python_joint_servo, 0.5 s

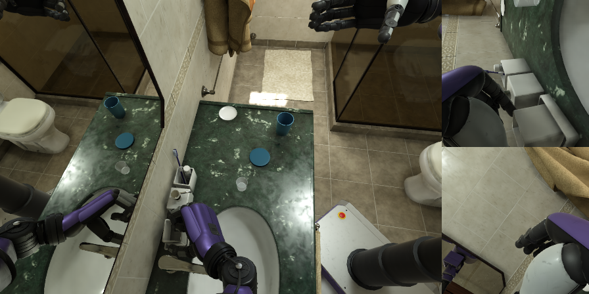R joints 24 26 -24 121 70 -41 68, 670 -4 538, -12 99 0, 99 12 -3, 168, tips 26 -18 216, 37 182 218, 7 183 219, -22 184 213, -49 181 180. L joints 15 83 -63 119 -28 -47 49, 604 698 101, 48 64 -60, -80 60 0, 57, tips 26 -24 218, 26 -138 219, 11 -77 126, -17 -72 110, -38 -69 101. Torso joints 702. Camera 347 611 950, 44 -23 -87, -57 -82 -7
right.servo_j([0.413, 0.461, -0.423, 2.109, 1.215, -0.707, 1.190])
right.gripper.move(0.168)
right.move_thumb(0.026, -0.018, 0.216)
right.move_index(0.037, 0.182, 0.218)
right.move_middle(0.007, 0.183, 0.219)
right.move_ring(-0.022, 0.184, 0.213)
right.move_little(-0.049, 0.181, 0.180)
left.servo_j([0.257, 1.455, -1.096, 2.082, -0.495, -0.816, 0.864])
left.gripper.move(0.057)
left.move_thumb(0.026, -0.024, 0.218)
left.move_index(0.026, -0.138, 0.219)
left.move_middle(0.011, -0.077, 0.126)
left.move_ring(-0.017, -0.072, 0.110)
left.move_little(-0.038, -0.069, 0.101)
torso.move(0.702)

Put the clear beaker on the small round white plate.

right.servo_j([0.414, 0.460, -0.423, 2.108, 1.214, -0.708, 1.191])
left.servo_j([0.251, 1.523, -1.070, 2.243, -0.425, -0.909, 0.994])
left.gripper.move(0.054)
left.move_thumb(0.026, -0.028, 0.218)
left.move_index(0.026, -0.135, 0.219)
left.move_middle(0.010, -0.076, 0.130)
left.move_ring(-0.017, -0.071, 0.115)
left.move_little(-0.037, -0.068, 0.105)
